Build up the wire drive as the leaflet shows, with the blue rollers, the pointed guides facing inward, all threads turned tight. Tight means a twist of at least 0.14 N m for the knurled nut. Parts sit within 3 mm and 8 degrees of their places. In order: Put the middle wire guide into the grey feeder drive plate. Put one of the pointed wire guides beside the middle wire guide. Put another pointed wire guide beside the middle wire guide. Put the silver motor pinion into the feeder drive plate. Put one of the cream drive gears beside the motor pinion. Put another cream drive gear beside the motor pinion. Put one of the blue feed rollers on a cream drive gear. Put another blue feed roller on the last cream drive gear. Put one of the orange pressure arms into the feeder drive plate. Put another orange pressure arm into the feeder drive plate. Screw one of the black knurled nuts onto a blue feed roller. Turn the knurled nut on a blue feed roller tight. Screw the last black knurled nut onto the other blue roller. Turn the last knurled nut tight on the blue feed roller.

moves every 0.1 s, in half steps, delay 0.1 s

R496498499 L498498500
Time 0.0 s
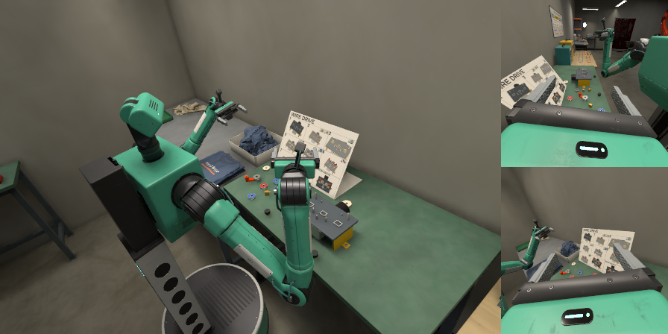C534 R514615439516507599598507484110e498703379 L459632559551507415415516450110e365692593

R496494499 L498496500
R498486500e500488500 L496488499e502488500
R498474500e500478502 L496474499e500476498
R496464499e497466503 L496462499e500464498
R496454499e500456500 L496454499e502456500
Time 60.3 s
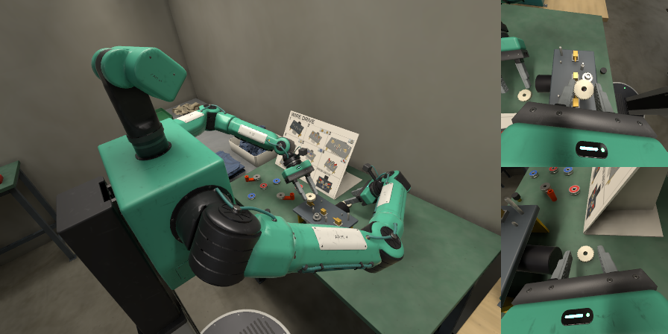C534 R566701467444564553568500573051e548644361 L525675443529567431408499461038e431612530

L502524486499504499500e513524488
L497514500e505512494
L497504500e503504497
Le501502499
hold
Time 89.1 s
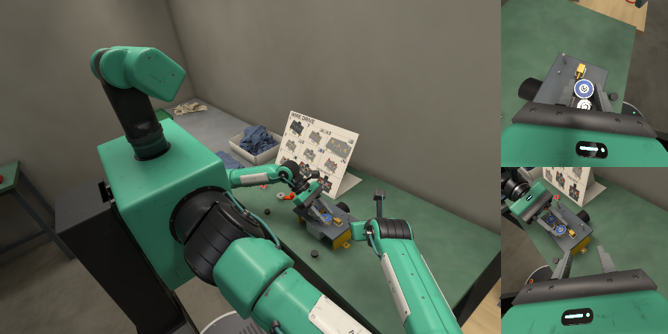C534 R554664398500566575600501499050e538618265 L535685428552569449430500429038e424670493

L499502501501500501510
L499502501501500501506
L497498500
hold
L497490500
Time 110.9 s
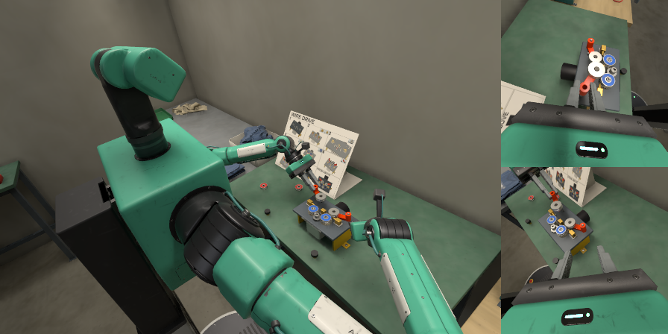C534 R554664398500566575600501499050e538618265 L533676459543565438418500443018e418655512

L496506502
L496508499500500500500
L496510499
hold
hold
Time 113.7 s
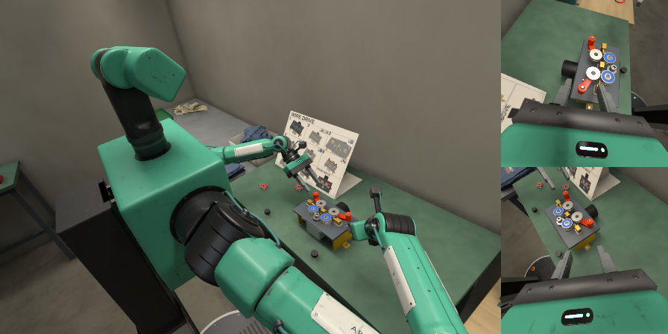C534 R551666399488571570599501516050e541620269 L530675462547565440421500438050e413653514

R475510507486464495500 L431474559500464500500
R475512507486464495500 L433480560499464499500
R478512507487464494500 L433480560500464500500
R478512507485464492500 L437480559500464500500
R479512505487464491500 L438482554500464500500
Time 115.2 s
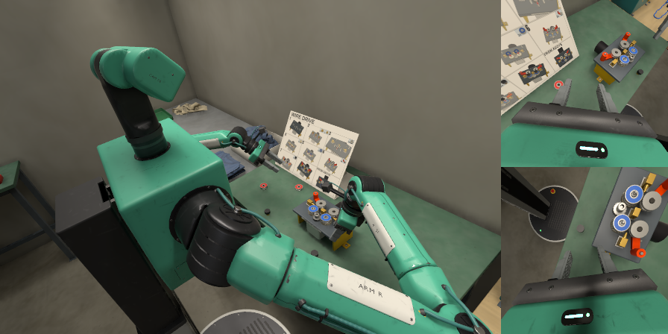C534 R534677404465592516541499591050e555632302 L501665489570566475466500406050e371635521

R478514504496466486500
R476514506496464486500
R478514507496464486500
R479514505499464486500
R478518504499464486500
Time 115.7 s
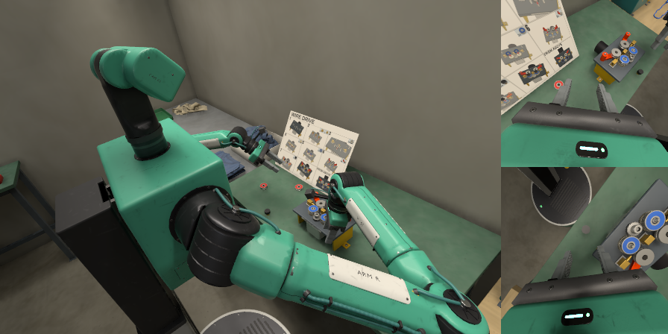C534 R529681406474596504510499599050e557633312 L501665489570566474466500406050e371635521

R478520504502464486500
R479522505502464486500
R480522504502466486500
R479526505504466487500
R478532504504464487500
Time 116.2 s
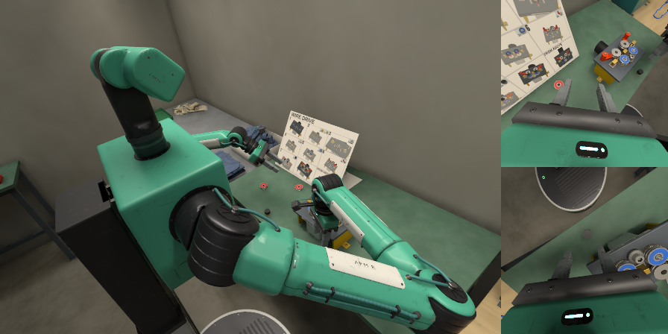C534 R523687408486599498478498598050e558635320 L501665489570566474466500406050e371635521

R478542504505464488500
R479552503506466487500
R485554502507474490500
R492546500503484494500
R496532499501494499500
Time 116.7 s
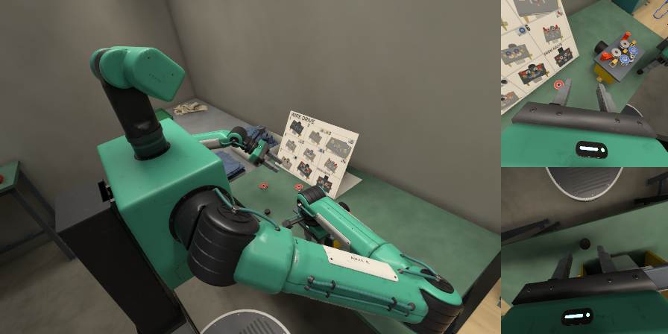C534 R518698409498600501450498587050e556639324 L501665489570566474466500406050e371635521

L500498497
hold
hold
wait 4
L498498496
L500498494
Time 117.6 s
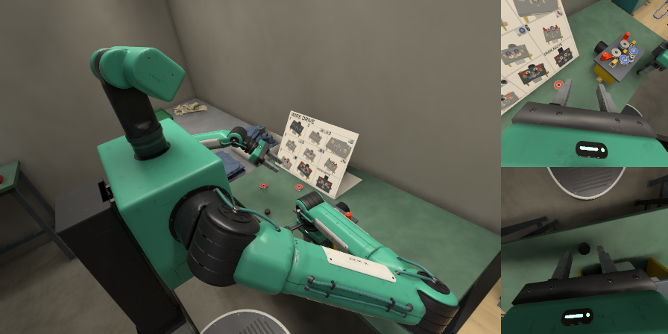C534 R518703409498600501448498585050e555640324 L501665489570566474466500406050e371635521

hold
L500498497
hold
R499502499
R499512499
R500524497
R500528497
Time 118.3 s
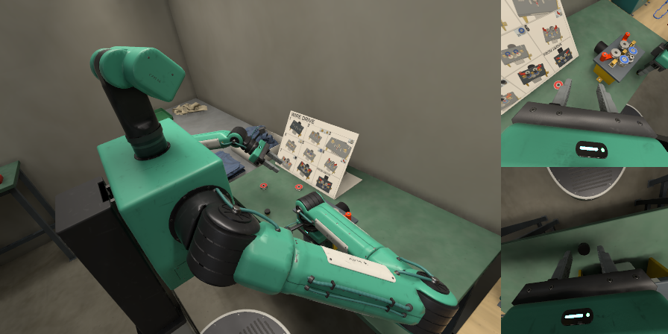C534 R518703410498600501448498585050e555641324 L501665489570566474466500406050e372636521

R500524497
R500514497
hold
hold
R499498499499498499466
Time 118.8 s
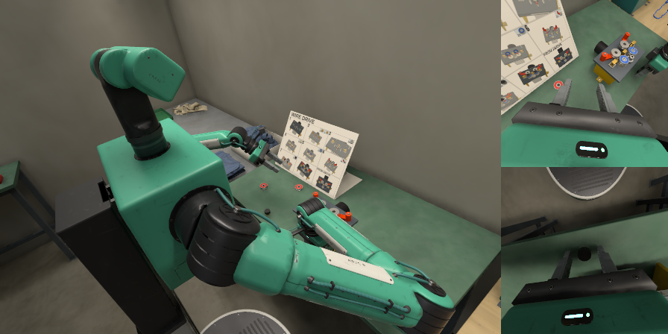C534 R518709410498600501448498585050e554643323 L501665489570566474466500406050e372636521

hold
R499498499500500500500
R500498497
hold
hold
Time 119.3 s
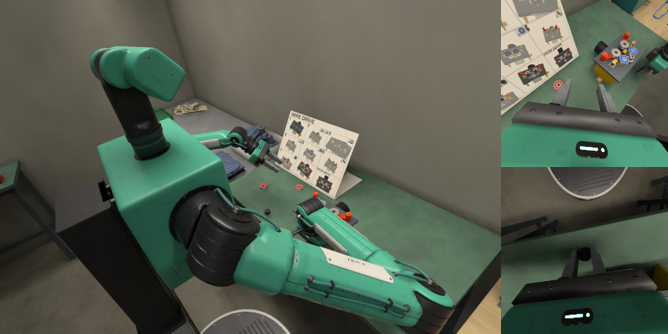C534 R518709410498600501447499585024e554642324 L501665489570566474466500406050e372636521

hold
R499480499
R500460500
R500428506501494499500
R502406513500488500500
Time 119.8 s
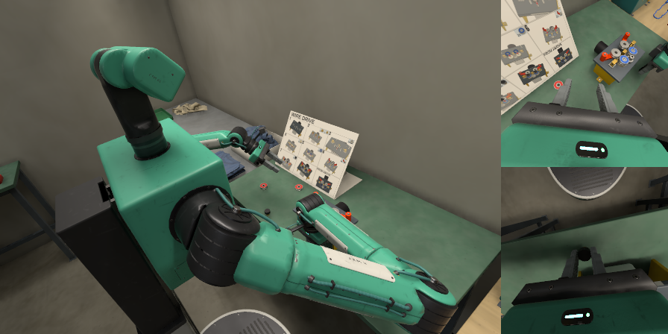C534 R518703410499600501447499585024e555641324 L501665489570566474466500406050e372636521

R504398525500478500500
R506406538500468500500
R507426544500462500500
R508446545500460500500
R508462542500460500500
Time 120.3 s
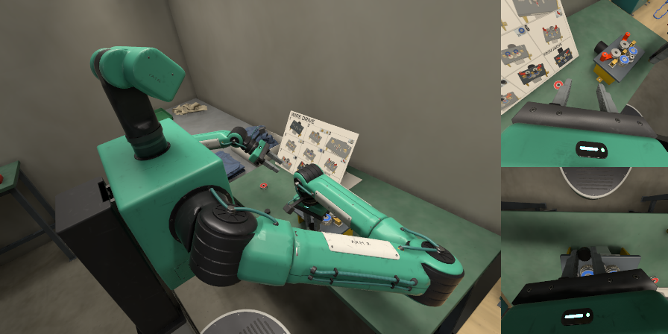C534 R519682417499600501430498571024e561630333 L501665489570566474466500406050e372636521

R510470543500460500500
R510476543500460500500
R510480543501460499500
R508482542501460499500
R507484544500460500500
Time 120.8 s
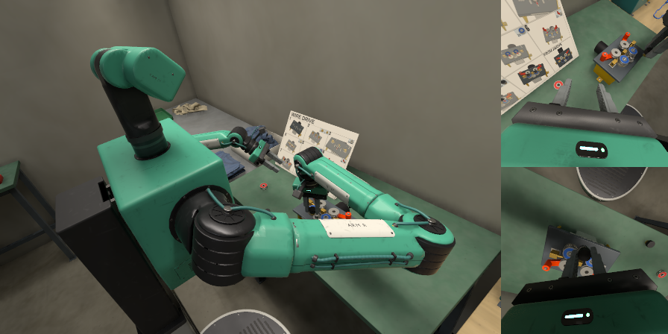C534 R522675429498600501409498541024e563623345 L501665489570566474466500406050e371636521

R510488543500462500500
R508494542500462500500
R508508536501466499500
R506520529503472500500
R502526515501484501500
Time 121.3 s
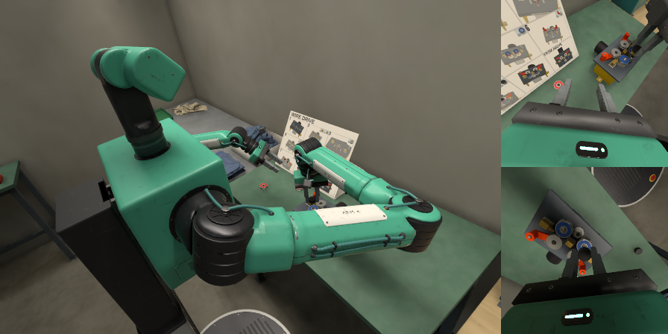C534 R524673441498600501400498507024e562620355 L501665489570566474466500406050e371636521

R501524501500494500500
R500514497
R500504497
hold
hold
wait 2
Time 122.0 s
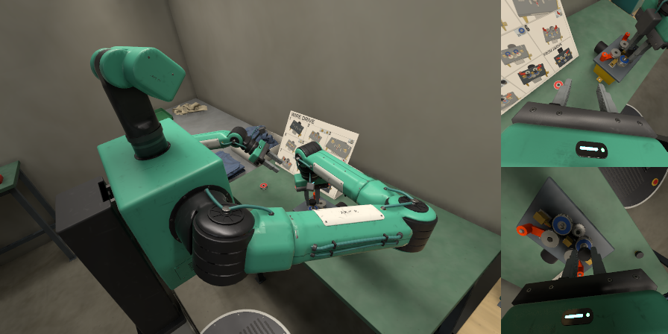C534 R524678443498600501400498500024e561621357 L501665489570566474466500406050e371636521

hold
R501498496
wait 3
R498500496
R500502494
R501506496
R500510497
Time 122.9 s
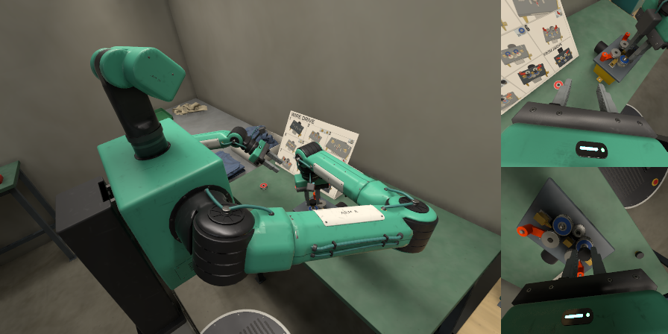C534 R524679443498600501400498500024e561621356 L501665489570566474466500406050e371636521

R500512497
R498510496
hold
hold
hold
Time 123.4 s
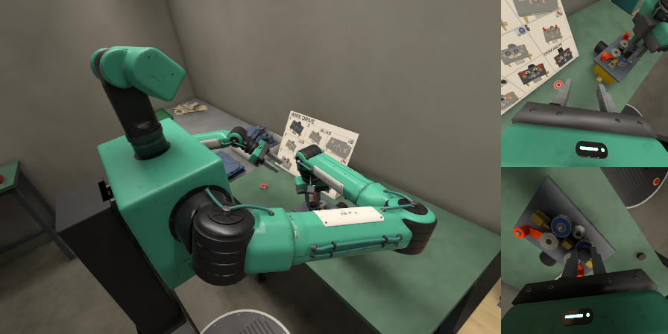C534 R524681443498600501400498500024e561622356 L501665489570566474466500406050e371636521

R498500496500528500500
R498500496500560500500
R498500496500586500500e490530496
R497500495500600500500
R496500496501608501500
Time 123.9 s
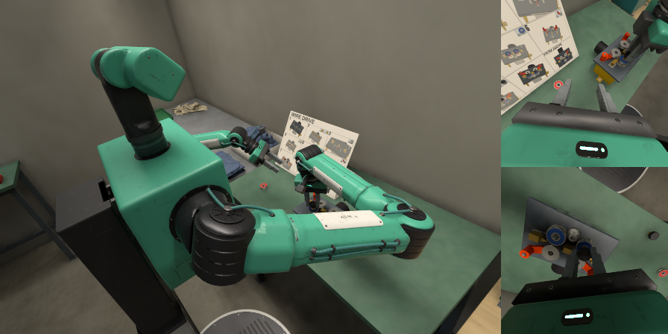C534 R524681443498600501407498536024e560625356 L501665489570566474466500406050e372636521

R496500496501610501500
R496500496501610501500
R494500497500610503500
R494500497501608501500e479540500
R493500499501610501500
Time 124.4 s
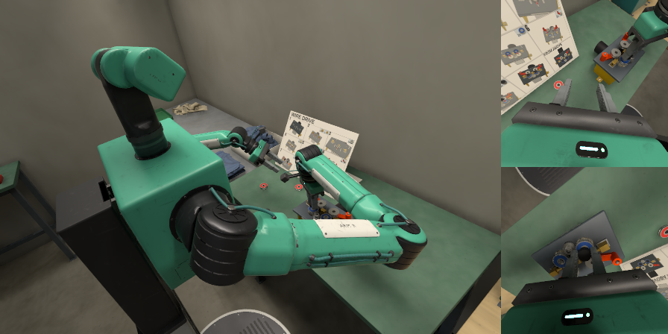C534 R524681443498600501487499599024e557633355 L501665489570566474466500406050e372636521

R493500499500610503500
R493500499501610501500
R493500499501610501500e492516500
R493500499501610501500e496508502
R494500500501610501500e501498501
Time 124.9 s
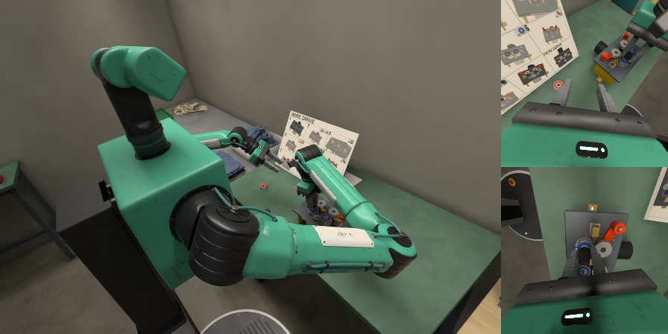C534 R525681443499600501569500573024e552641355 L501665489570566474466500406050e371636521

R494500500503608503500e499502501
R494500500501608501500e501498501
R494500500501610501500
R494500500501610501500e497502500
R494500500501610501500
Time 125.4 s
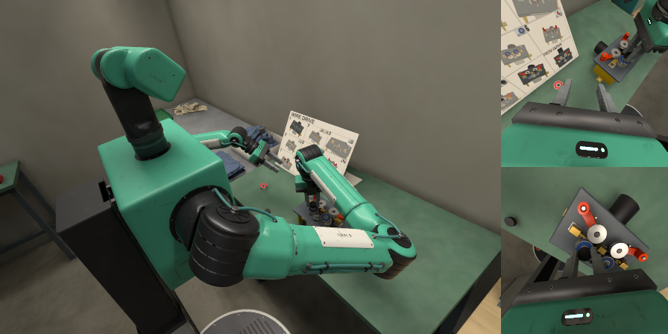C534 R525681443498600500599502483024e552641355 L501665489570566474466500406050e371636521

R496500502501610501500e501496501
R496500502501610501500e499502501
R496500502501610501500e504494501
R497500500501610501500
R497500500501610501500e503498500
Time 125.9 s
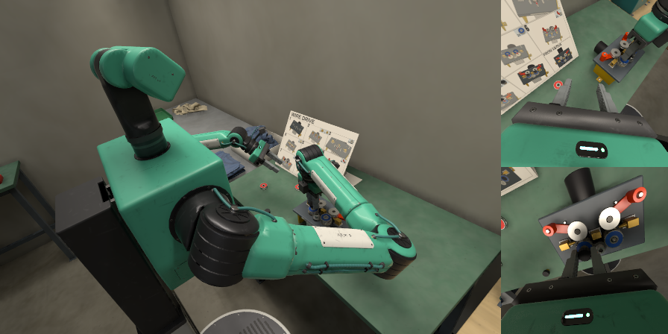C534 R525681443498600500531501405024e552641355 L501665488570566474466500406050e371636521

R497500500503610500500
R496500499501608501500e489518501
R496500499501604501500
R496500499501584501500
R496500499501558501500
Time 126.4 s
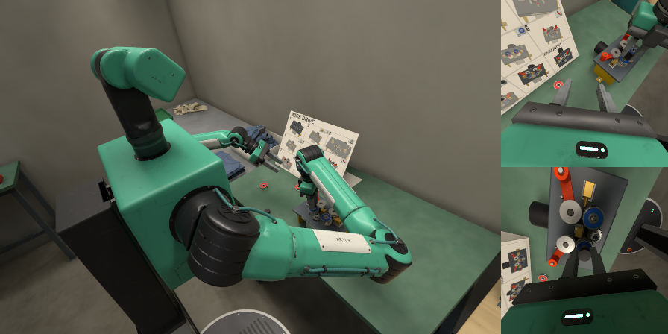C534 R525681443498600501441499420024e550645355 L501665489570566474466500406050e371636521

R496500499500530500500
R497500500500510500510
R497500500501502501509
hold
hold
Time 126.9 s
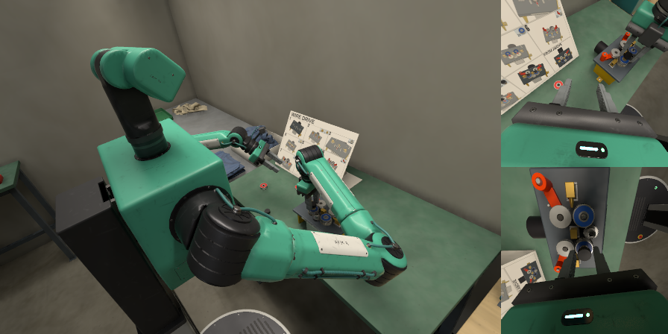C534 R525682443498600501426499432033e548648355 L501665489570566474466500406050e371636521

R500498497501494499500
R497498497501470499500
R497498497500444500500
R498498496500418500500
R500498497500400500500
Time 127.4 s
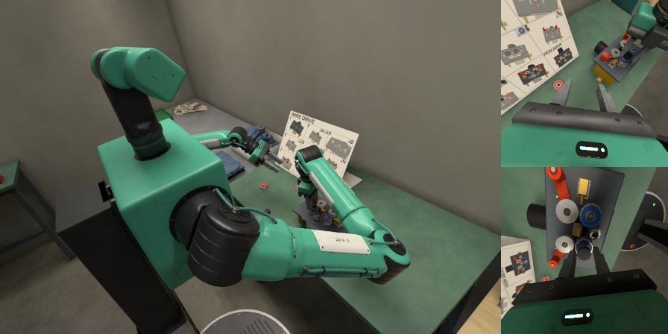C534 R524681443498600501448500415033e549646355 L501665489570566474466500406050e372636521

R500498497501392499500
R499498499501390499500
R498498496500392500500
R501498496500390500500
R501498496500390500500
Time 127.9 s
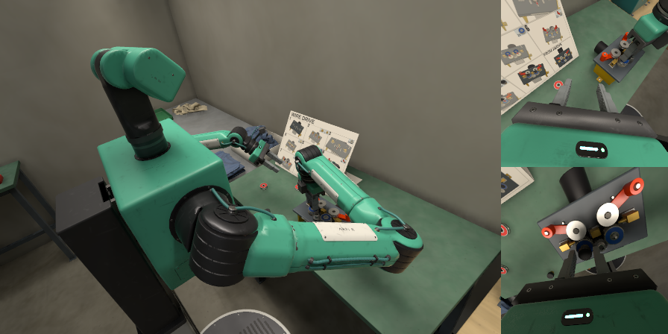C534 R524681443498600501541502409033e555636355 L501665489570566474466500406050e372636521

R500498497500392500500
R500498497500392500500
R500498497501390501500
R500498497501390501500
R500498497501392499500
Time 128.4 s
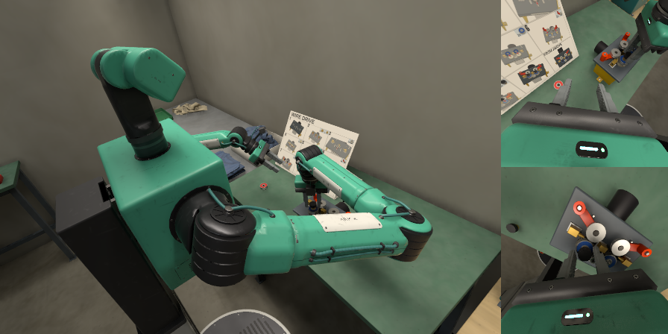C534 R524681443498600501599502484033e559627356 L501665489570566474466500406050e372636521

R500498497501392499500
R500498497500390500500
R500496497500390500500
R500498497500392500500
R500498497500392500500
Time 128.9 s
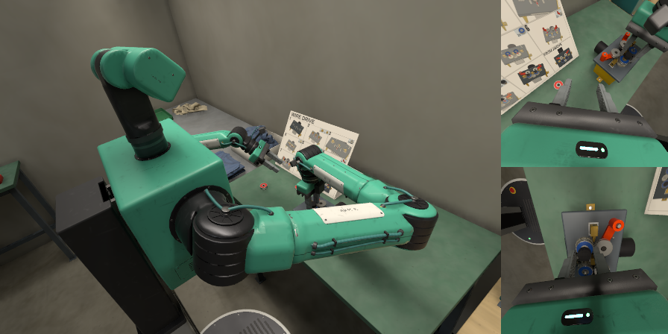C534 R524681443498600501574501567033e562620357 L501665489570566474466500406050e371636521

R500498497500392500500
R500498497501390499500
R500498497500390500500
R500498497500392500500
R500498497500392500500
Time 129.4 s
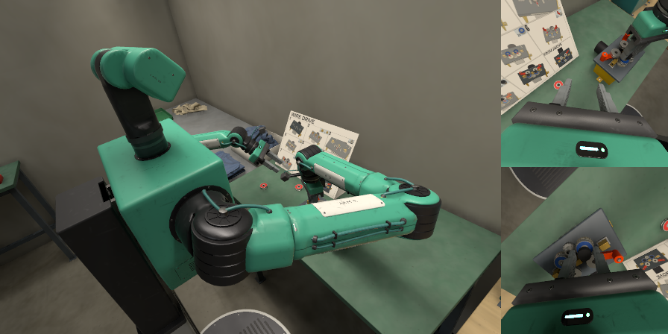C534 R524681443498600501476499597033e563614358 L501665489570566474466500406050e371636521

R500498497500390500500
R500498497500394500500
R500498497500418500500
R500498497501444499500
R498500496500472500500
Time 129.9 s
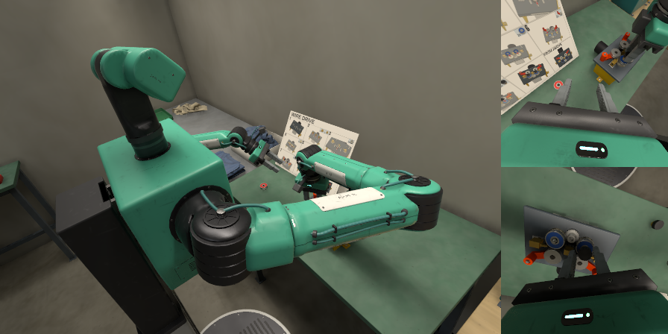C534 R524681443498600501411498545033e564609359 L501665489570566474466500406050e371636521

R498498496500490500500
hold
hold
R500498497500502500481
hold
